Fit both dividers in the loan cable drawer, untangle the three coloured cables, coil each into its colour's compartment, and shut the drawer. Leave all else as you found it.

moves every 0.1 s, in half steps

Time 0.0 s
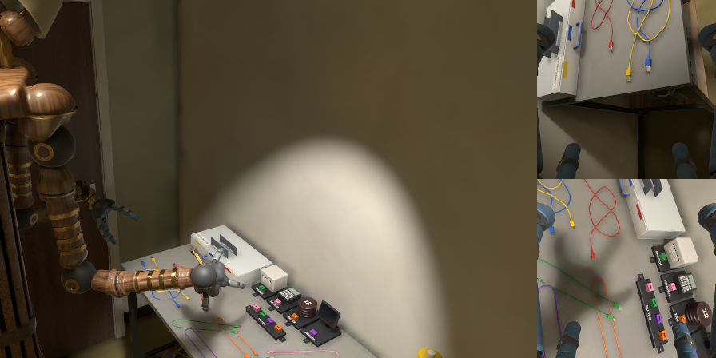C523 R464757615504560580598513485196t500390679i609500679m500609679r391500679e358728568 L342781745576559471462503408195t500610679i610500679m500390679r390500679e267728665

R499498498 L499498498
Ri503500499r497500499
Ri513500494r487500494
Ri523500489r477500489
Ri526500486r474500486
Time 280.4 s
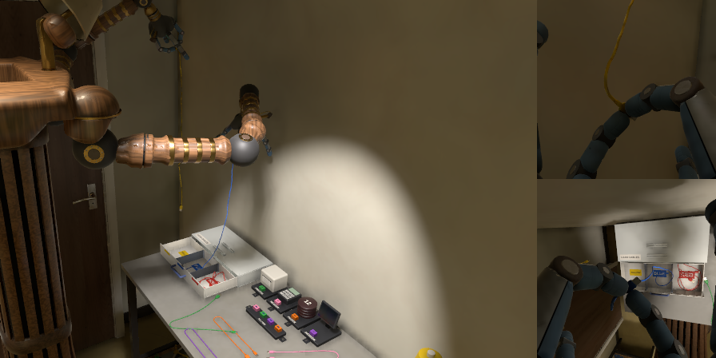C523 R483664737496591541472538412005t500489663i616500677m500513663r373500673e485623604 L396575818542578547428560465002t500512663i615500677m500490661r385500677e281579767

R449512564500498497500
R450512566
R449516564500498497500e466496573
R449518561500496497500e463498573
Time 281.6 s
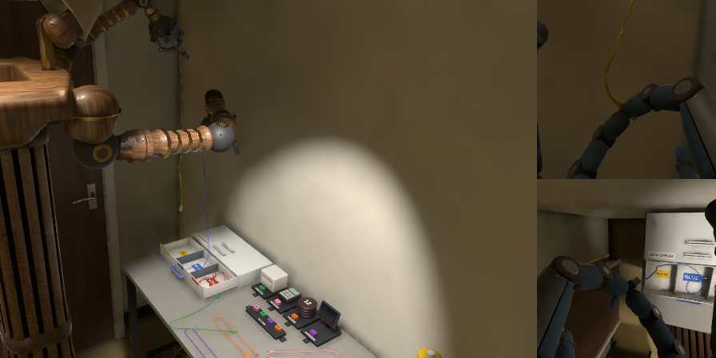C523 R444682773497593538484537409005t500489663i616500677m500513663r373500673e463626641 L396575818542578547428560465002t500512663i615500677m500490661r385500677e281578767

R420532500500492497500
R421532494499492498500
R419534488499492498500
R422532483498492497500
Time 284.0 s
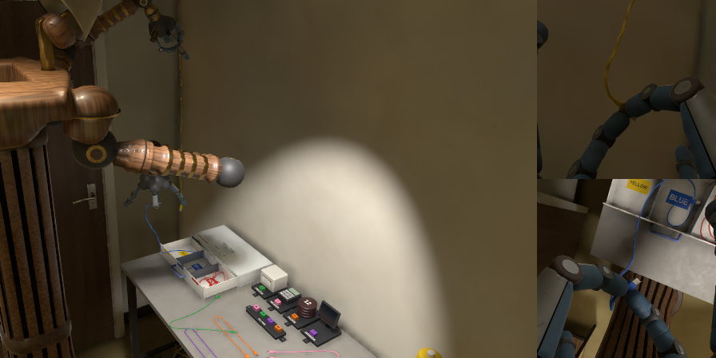C523 R394725701497596527518527405005t500489663i616500677m500513663r373500673e474649617 L396575818542578547428560466002t500512663i615500677m500490661r385500677e282579767

R531522437496498498500
R527518448
R520514461497498500500
R514510473
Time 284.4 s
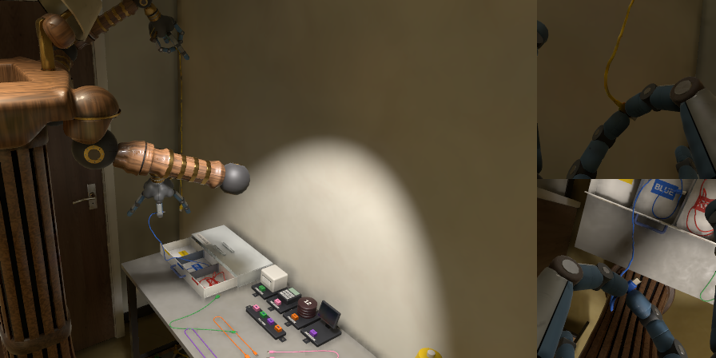C523 R400729691498597526519526405005t500489663i616500677m500513663r373500673e479650606 L396575818542578547428560466002t500512663i615500677m500490661r385500677e282579767

R509504485497500500500
hold
hold
hold
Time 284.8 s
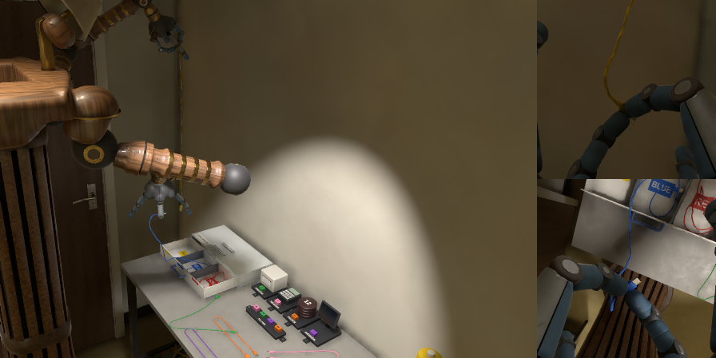C523 R400730690498597525519525405005t500489663i616500677m500513663r373500673e479650604 L396575818542578547428560465002t500512663i615500677m500490661r385500677e282579767

hold
R501498494
R507502487
R514506476500502500500
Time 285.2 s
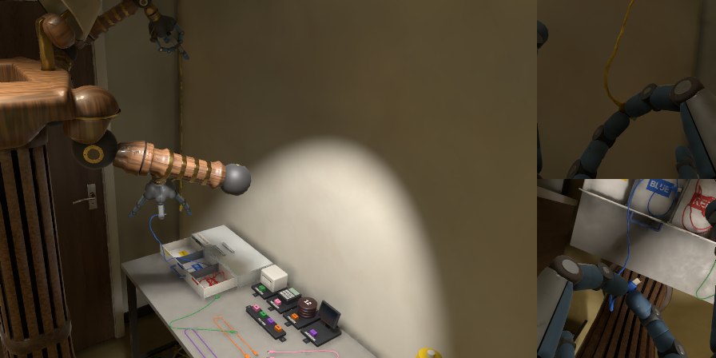C523 R402730689498597525519524405005t500489663i616500677m500513663r373500673e480649603 L396575818542578547428560466002t500512663i615500677m500490661r385500677e282579767

R527510466500504500500
R536514459500504500500
R548518451498506501500
R557522447498506501500
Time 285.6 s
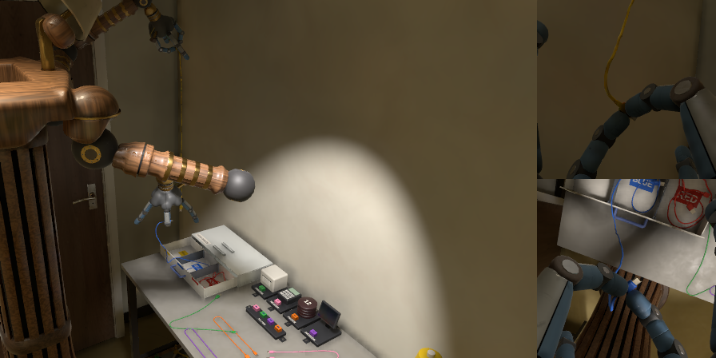C523 R411734680498597524515524404005t500489663i616500677m500513663r373500673e483649591 L396575818542578547428560466002t500512663i615500677m500490661r385500677e282579767

R565522450500506503500
R569522458500506503500
R574522464498506501500
R576522470498508501500
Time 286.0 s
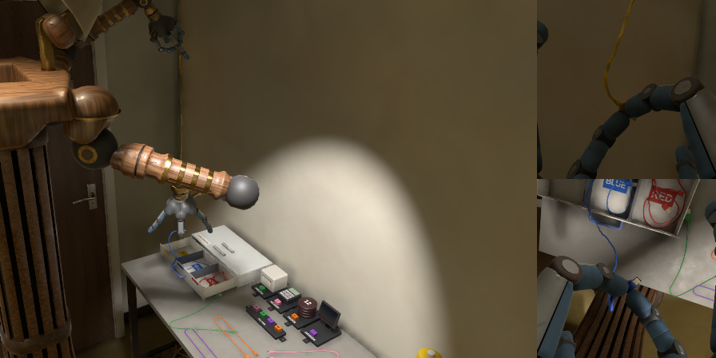C523 R427739672498597524510524403005t500489663i616500677m500513663r373500673e487647574 L396575818542578547428560466002t500512663i615500677m500490661r385500677e282579767

R577522477498508501500
R580522485498508501500
R579520493500508500500
R578520499500508500500
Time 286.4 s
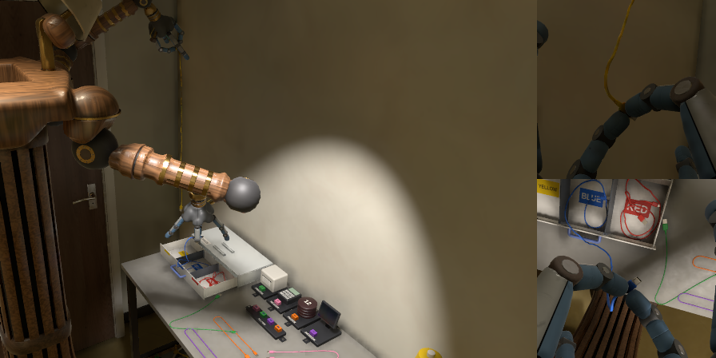C523 R445744670498597523504523403005t500489663i616500677m500513663r373500673e487645564 L396575818542578547428560465002t500512663i615500677m500490661r385500677e282579767

R579520506500508500500e499504486
R577520513501508502500
R573522521501508502500
R571522528500508500500
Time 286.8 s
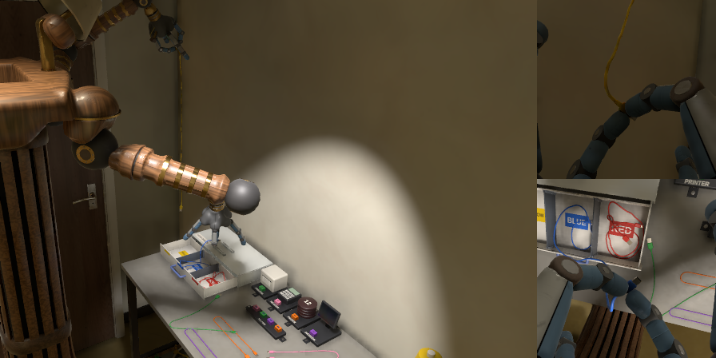C523 R462750674498597523498523403005t500489663i616500677m500513663r373500673e487645562 L396575818542578547428560466002t500512663i615500677m500490661r385500677e282579767

R566520534502510499500
R562518540502510499500 Lt500490492m501511493
R561520544502510499500
R554520549503512500500
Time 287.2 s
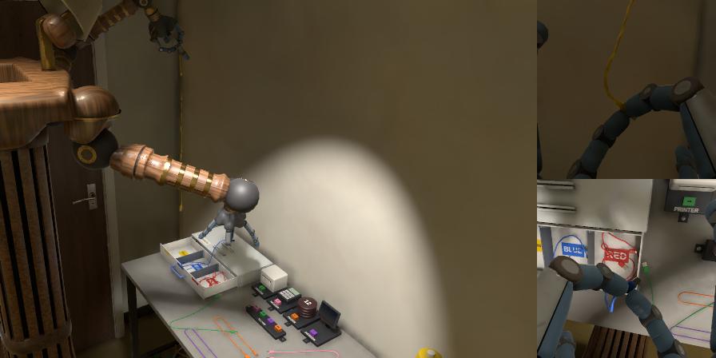C523 R476755685499597523490523403005t500489663i616500677m500513663r373500673e487648569 L396575818542578547428560465002t500512664i615500677m500490661r385500677e282579767

R546518555503512500500
R543518560504514499500
R534518565504516499500
R528518567504518499500e482520568
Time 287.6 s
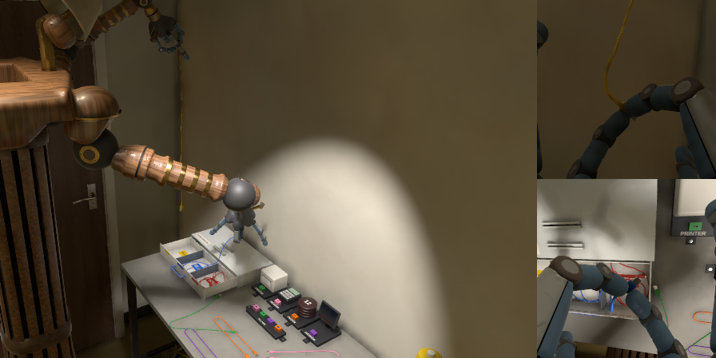C523 R485759699501597525479525405005t500489663i616500677m500513663r373500673e484653582 L396575818542578547428560465001t500512664i615500677m500491661r385500677e281579767

R519518572506520498500e481518572
R510518574508522497500e476522573
R500516574509522498500e472524571
R492516573509522498500e469524571
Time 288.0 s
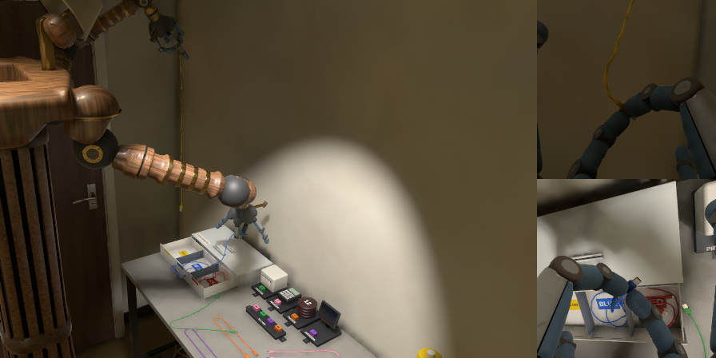C523 R488764717505596529464528411005t500489663i616500677m500513663r373500673e479657597 L396575818542578547428560465001t500512664i615500677m500491661r385500677e281579767

R482518573508522497500e465524571
R472518571509520495500e463522573
R460520568508514494500
R453520566508508494500
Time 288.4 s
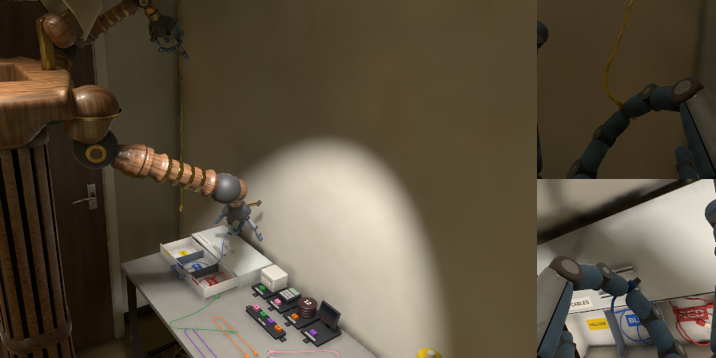C523 R481768733511594532453534418005t500489663i616500677m500513663r373500673e471661611 L396575818542578547428560465001t500512664i615500677m500491661r385500677e281579767

R447520562508502494500
R443522561508496494500
R445522559508492494500
R445524556509490493500e454514557
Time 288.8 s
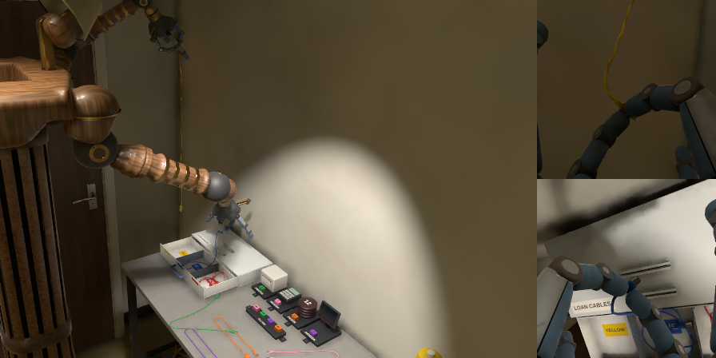C523 R470774747514592537458539418005t500489663i616500677m500513663r373500673e462666623 L396575818542578547428560465001t500512664i615500677m500491661r385500677e281579767

R437524550509488493500
R429524539509486493500
R423526525508484494500
R422526514506486495500
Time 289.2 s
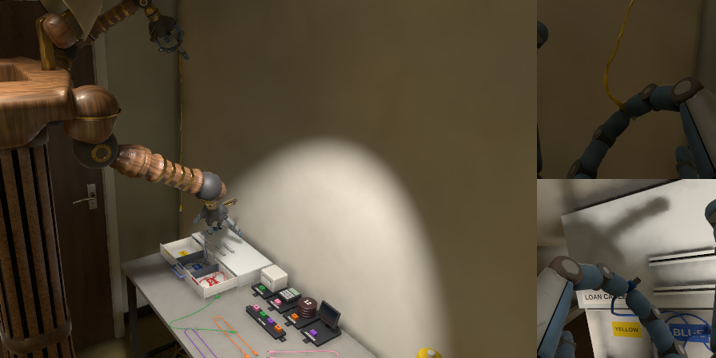C523 R454780756514589543469545417005t500489663i616500677m500513663r373500673e454669631 L396575818542578547428560465001t500512664i615500677m500491661r385500677e282579767

R428520506505490496500
R442516501503494498500
R455512495
R469508494
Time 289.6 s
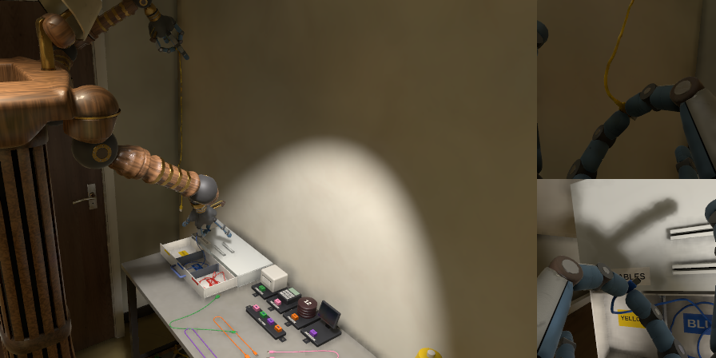C523 R442784756514588545472547416005t500489663i616500677m500513663r373500673e450673632 L396575818542578547428560465001t500512664i615500677m500491661r385500677e282578767

R485502494501498502500
hold
R499496496500500500500
hold
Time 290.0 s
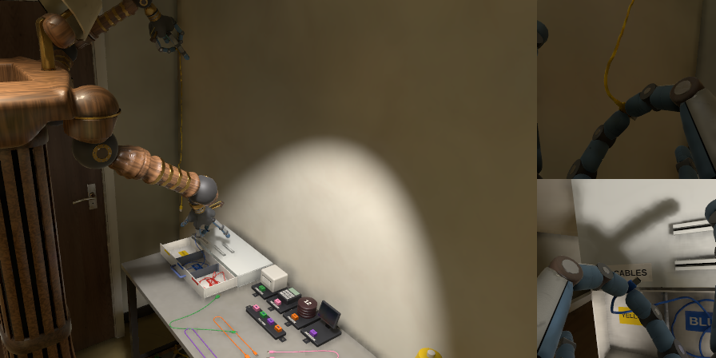C523 R441784756513588546473547416005t500489663i616500677m500513663r373500673e450674632 L396575818542578547428560466001t500512664i615500677m500491661r385500677e282579767

hold
R487502493500502500500
R471508490500504500500
R455514482498506501500
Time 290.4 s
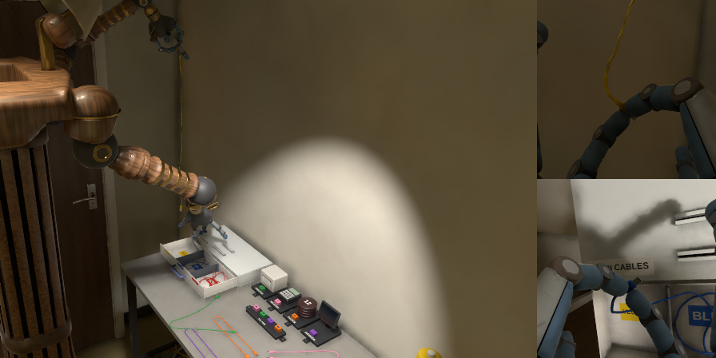C523 R437786755514588545471547417005t500489663i616500677m500513663r373500673e449675632 L396575818542578547428560465001t500512664i615500677m500491661r385500677e282579767

R447518476497510500500
R445520470497510500500e481516505
R446520464497510500500
R449520459497510500500
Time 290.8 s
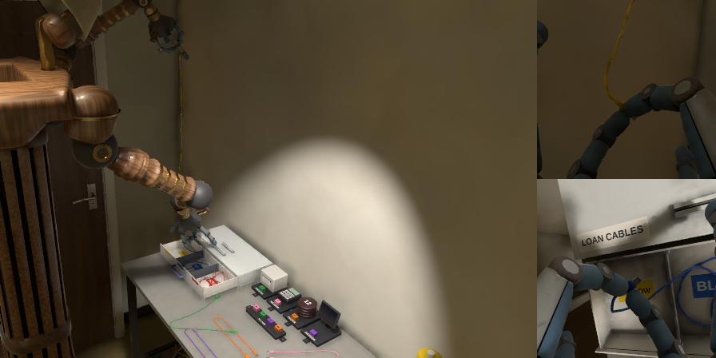C523 R425791748517589542464545418005t500489663i616500677m500513663r373500673e446679631 L396575818542578547428560465001t500512664i615500677m500491661r385500677e282579767

R452520456497508500500
R458518454497508500500
R464518449498510501500
R472516443498510501500
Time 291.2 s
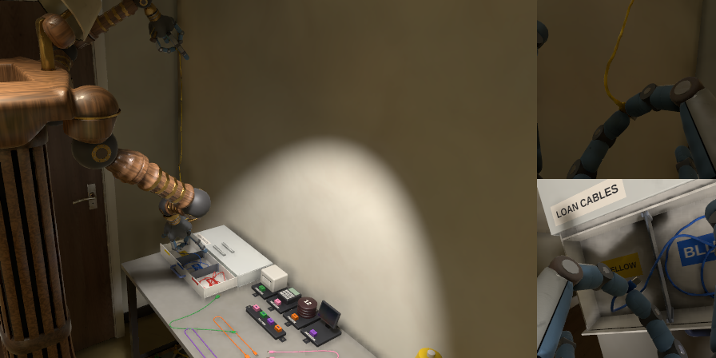C523 R417795737520590539458544420005t500489663i616500677m500513663r373500673e445685626 L396575818542578547428560466001t500512664i615500677m500491661r385500677e282579767

R477516439497508500500
R487512439499506498500
R493510437500506500500
R506506437498504501500
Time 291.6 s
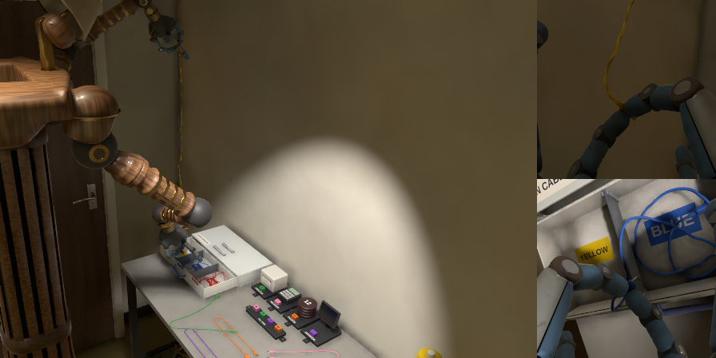C523 R414798724522590538455543422005t500489663i616500677m500513663r373500673e447690617 L396575818542578547428560466001t500512664i615500677m500491661r385500677e282579767

R516504436496502501500
R526500443489502506500
R533496451483502511500
R536494461477502513500
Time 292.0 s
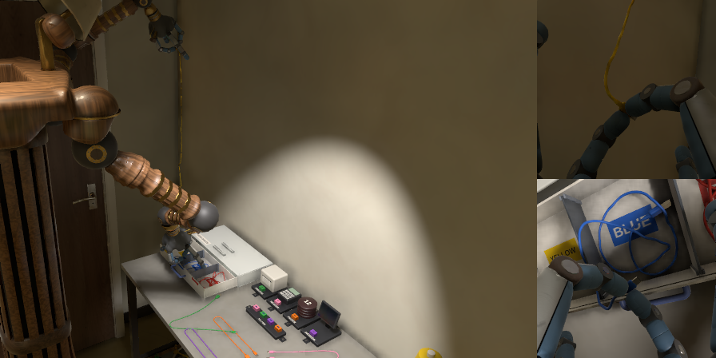C523 R421798712517594529452534419005t500489663i616500677m500513663r373500673e454688609 L396575818542578547428560466001t500512664i615500677m500491661r385500677e282579767

R537494473474502516500
R538494483472500517500
R535492490474500516500
R533492497474500516500
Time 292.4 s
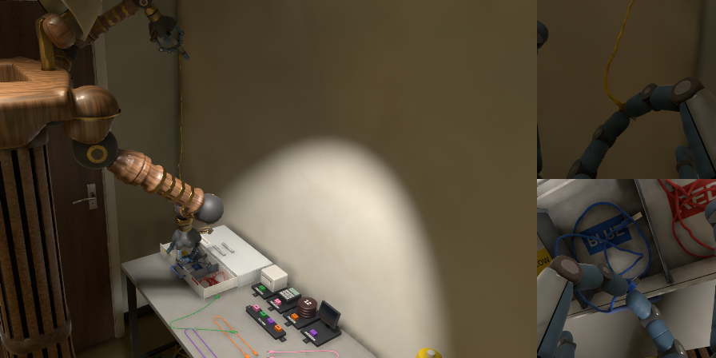C523 R428797708506599510449511415005t500489663i616500677m500513663r373500673e457682612 L396575818542578547428560465001t500512664i615500677m500491661r385500677e282579767

R533492499474500516500
R531492503474502516500
R531494506477502516500
R527494509482500512500
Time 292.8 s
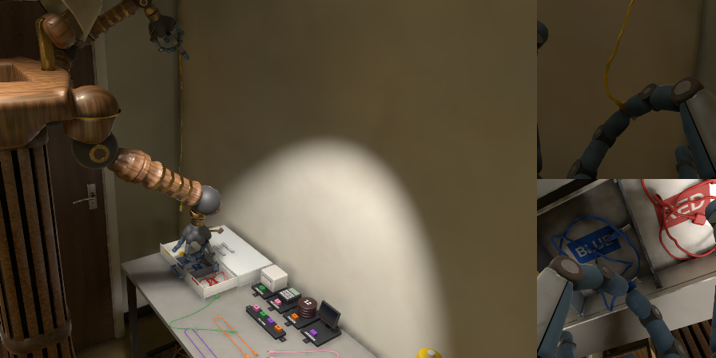C523 R435796709494599491448489415005t500489663i616500677m500513663r373500673e454679622 L396575818542578547428560465001t500512664i615500677m500491661r385500677e282579767

R523494510486500508500
R517496509
R512500506
R511506507503502498500e486496521
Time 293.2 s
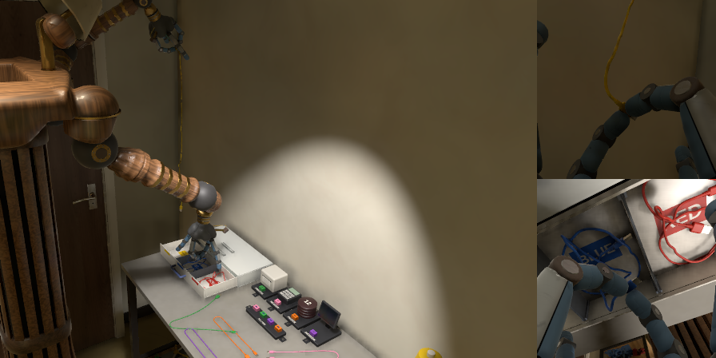C523 R438797712491599486448484416005t500489663i616500677m500513663r373500673e450678628 L396575818542578547428560465001t500512664i615500677m500491661r385500677e282579767

R512512511505502496500
R507516512508502494500
R502522512509502493500
R500522510511502491500
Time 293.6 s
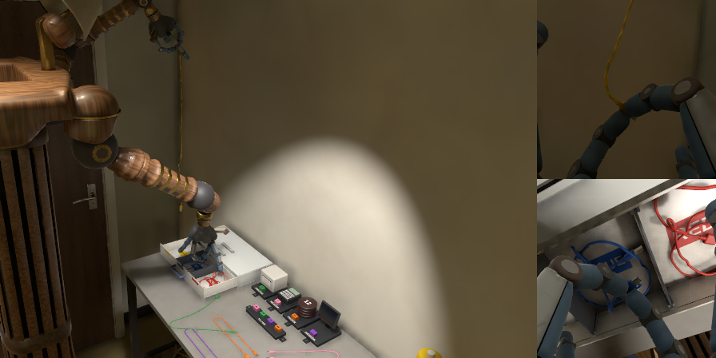C523 R440801715496600492446491416005t500489663i616500677m500513663r373500673e448679630 L396575818542578547428560465001t500512664i615500677m500491661r385500677e282579767

R501522507514502492500
R499524506515502490500
R495524504515500490500
R495524504517500489500
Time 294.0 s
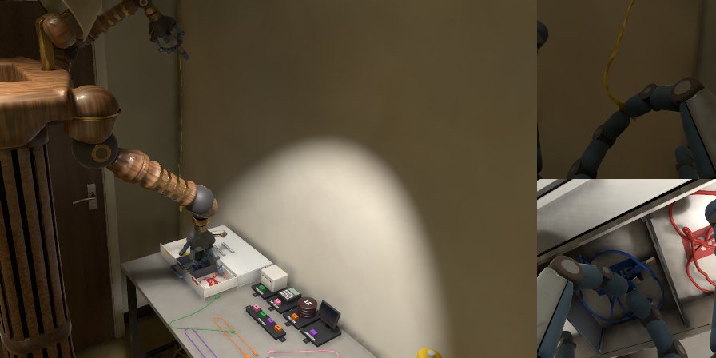C523 R440807718503600503445504416005t500489663i616500677m500513663r373500673e447682627 L396575818542578547428560466001t500512664i615500677m500491661r385500677e282579767

R498522504518502488500
R498518501515502490500
R494512499512500493500
R498506497
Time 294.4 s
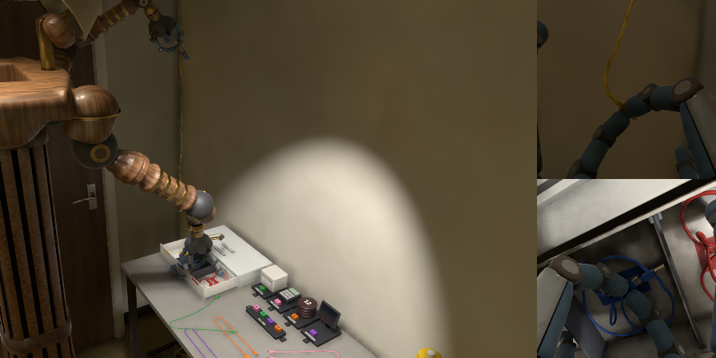C523 R440811719509599513445516418005t500489663i616500677m500513663r373500673e448685623 L396575818542578547428560465001t500512664i615500677m500491661r385500677e282579767

hold
hold
R499496498
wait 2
R500498497
hold
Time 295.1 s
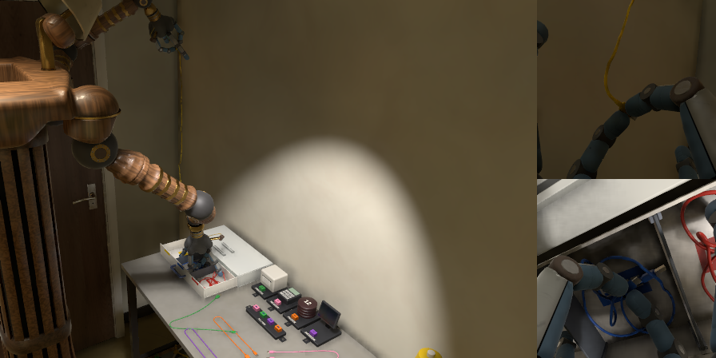C523 R440811719509599513445516418005t500489663i616500677m500513663r373500673e448685622 L396575818542578547428560465001t500512664i615500677m500491661r385500677e282579767

hold
R499496498
hold
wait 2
R495498494t500504497m501494496r499500499
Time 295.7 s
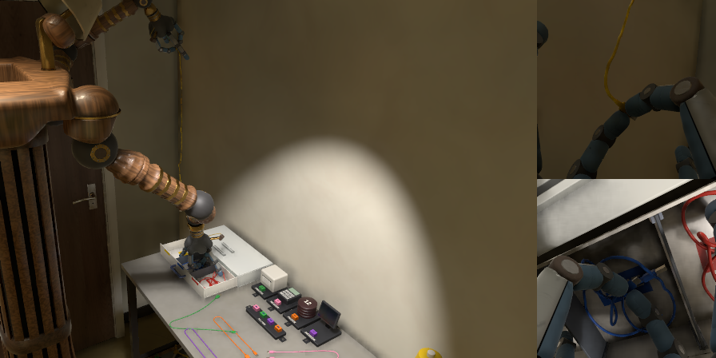C523 R440811719509599513445516418005t500489663i616500677m500513663r373500673e448685623 L396575818542578547428560465001t500512664i615500677m500491661r385500677e282579767

R494498492t500500501m500499500r499500500
Rt500499500m500501500r499500500
R499496496t500498500m500502500e499494511
R498482497t500497499m500503500
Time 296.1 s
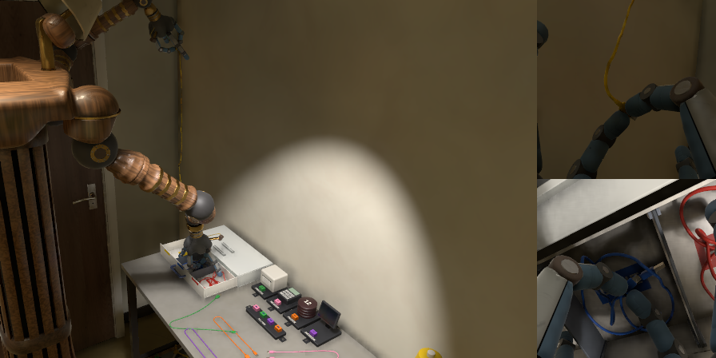C523 R439811719509599513445516418006t500488663i616500677m500513663r373500672e448684622 L396575818542578547428560466001t500512664i615500677m500491661r385500677e282579767

R498464497t500493500i512500493m500507500r493500495
R497454492t500491500i519500490m500508500r488500492
R497448492i520500488r491500493
R495442491i516500489r488500490
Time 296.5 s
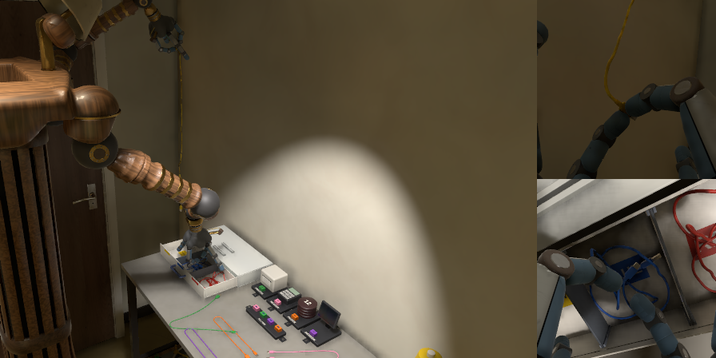C523 R439801718509599513445516418022t500479663i634500667m500520662r366500667e454680620 L396575818542578547428560466001t500512664i615500677m500491661r385500677e282579767

R490438485i510500491r490500492
R483436470i511500490r491500492
R477434455e538472470
R472432443i509500492
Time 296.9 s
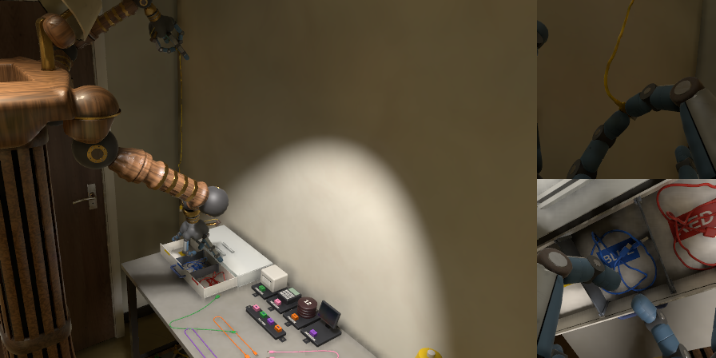C523 R435787712509599514445517418025t500478663i640500663m500522663r357500661e463675613 L396575818542578547428560465001t500512664i615500677m500491661r385500677e282579767

R469434438i508500493r495500496
R470438440i505500496r495500496
R472442446i504500497
R478456456i501500499r497500497
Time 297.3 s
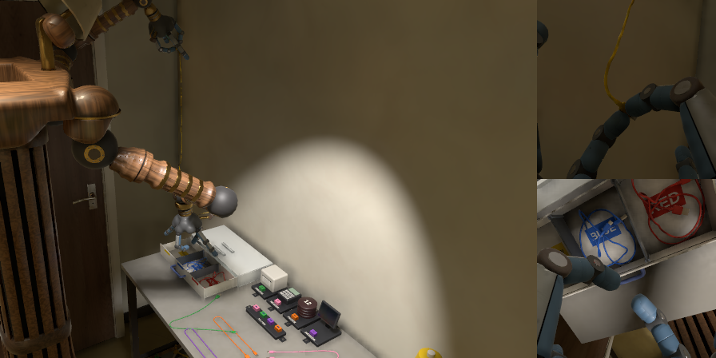C523 R429773700509599514445517418025t500478663i646500658m500522663r355500659e470670603 L396575818542578547428560466001t500512664i615500677m500491661r385500677e282579767

R485472471
R492486486
hold
hold
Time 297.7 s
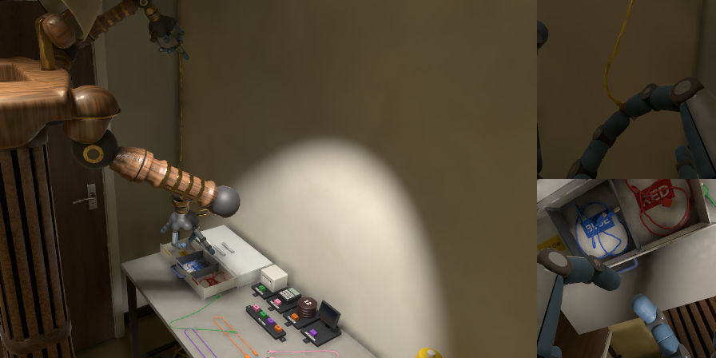C523 R427769696509599513445516418025t500478663i645500659m500522663r354500657e472669601 L396575818542578547428560465001t500512664i615500677m500491661r385500677e282579767

hold
R499498496
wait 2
R499500496
R499500496
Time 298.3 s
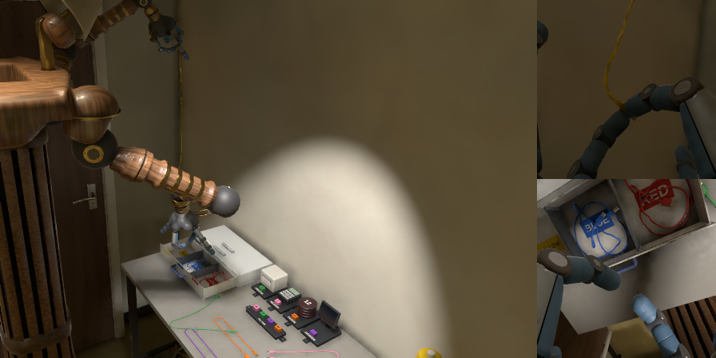C523 R427769696509599513445516418025t500478663i645500659m500522663r354500657e472669601 L396575818542578547428560466001t500512664i615500677m500491661r385500677e282579767

hold
hold
R508500497503508500500
R519500495507516499500
R529502492513524500500
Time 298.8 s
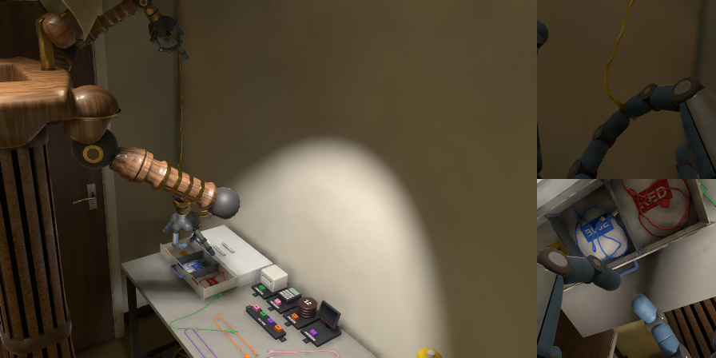C523 R429769696510598515440518422025t500478663i645500659m500522663r354500657e472670598 L396575818542578547428560465001t500512664i615500677m500491661r385500677e282579767

R541504490517532502500
R551506490520540502500
R557506491522544503500
R557506491525546506500
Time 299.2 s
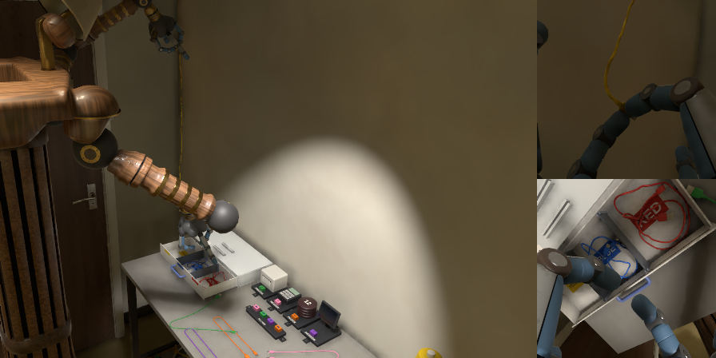C523 R440771695514596525420526446025t500478663i645500659m500522663r354500657e471677584 L396575818542578547428560466001t500512664i615500677m500491661r385500677e282579767

R557506491526546507500
R557508491525544508500
R557508491525544508500
R558508489526544510500
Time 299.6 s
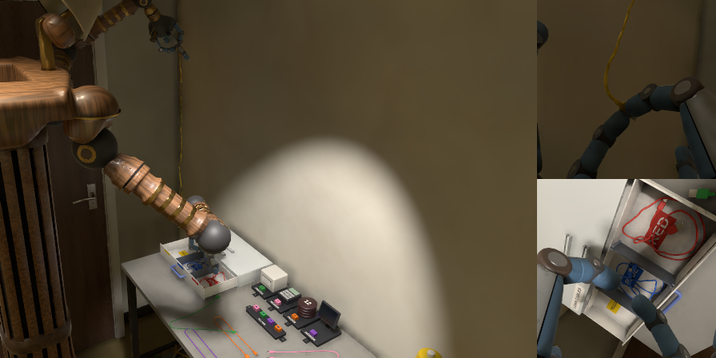C523 R453772694518591537405526482025t500478663i645500659m500522663r354500657e465687568 L396575818542578547428560465001t500512664i615500677m500491661r385500677e282579767

R559508491527542512500
R559506491528542513500
R557506491530542515500
R557508491530540515500
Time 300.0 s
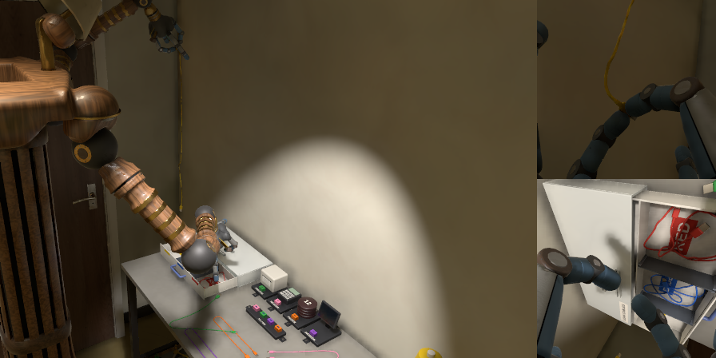C523 R467774694522584549403514519025t500478663i645500659m500522663r354500657e455698556 L396575818542578547428560466001t500512664i615500677m500491661r385500677e282579767

R557508491529538518500
R554510490528536519500
R549518491525532516500
R532534495519522511500
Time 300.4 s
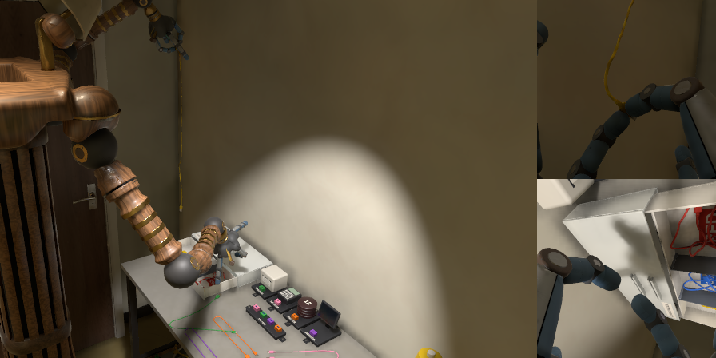C523 R479777693526576559411494546025t500478663i645500659m500522663r354500657e443706549 L396575818542578547428560465001t500512664i615500677m500491661r385500677e282579767

R514548499509512505500
R503552500504504502500
R497548500
R498538497
